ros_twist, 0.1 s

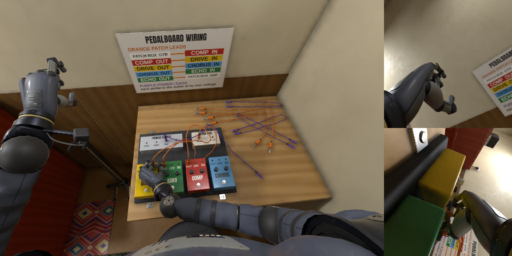R 426 121 71, 92 -16 -36, 18 98 1, 2, tips 18 35 106, 19 59 108, 7 45 63, -10 43 55, -22 42 51. L 522 286 436, 86 0 -51, -51 0 -86, 33, tips 16 -14 110, 15 -80 110, 6 -43 74, -10 -40 66, -21 -39 60. Base. Head -6 55. Camera 122 -6 745, 57 -6 -82, -11 -99 0

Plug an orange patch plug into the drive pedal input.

right_twist: {linear: {x: 0.000, y: 0.000, z: 0.000}, angular: {x: 0.00, y: 0.00, z: 0.00}}
right_gripper: {position: 0.006}
right_thumb: {thumb_x: -0.003, thumb_y: -0.014, thumb_z: 0.002}
right_index: {index_x: -0.001, index_y: 0.014, index_z: -0.002}
right_middle: {middle_x: 0.000, middle_y: 0.000, middle_z: 0.000}
right_ring: {ring_x: 0.000, ring_y: 0.000, ring_z: 0.000}
right_little: {little_x: 0.000, little_y: 0.000, little_z: 0.000}
left_twist: {linear: {x: 0.000, y: 0.000, z: 0.000}, angular: {x: 0.00, y: 0.00, z: 0.00}}
left_gripper: {position: 0.033}
left_thumb: {thumb_x: 0.000, thumb_y: 0.000, thumb_z: 0.000}
left_index: {index_x: 0.000, index_y: 0.000, index_z: 0.000}
left_middle: {middle_x: 0.000, middle_y: 0.000, middle_z: 0.000}
left_ring: {ring_x: 0.000, ring_y: 0.000, ring_z: 0.000}
left_little: {little_x: 0.000, little_y: 0.000, little_z: 0.000}
cmd_vel: {linear: {x: 0.000, y: 0.000}, angular: {z: 0.00}}
head: {pan: 0.00, tilt: 0.00}
